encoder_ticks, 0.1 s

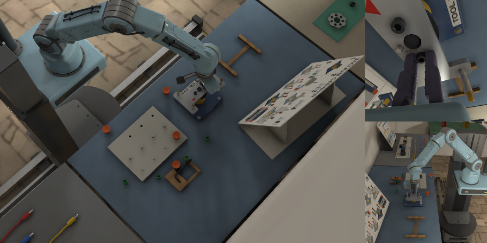R joints 67 43 10 89 -24 57 -56, 344 -491 904, 1 1 -100, 23 97 1, 12. Torso joints 499. Base. Camera -268 -945 2387, 28 25 -93, 70 -72 2
2806,2537,2164,3065,1781,2698,1414,12,499,0,0,2048

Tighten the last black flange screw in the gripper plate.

2756,2536,2091,3056,1842,2698,1693,0,499,0,0,2048
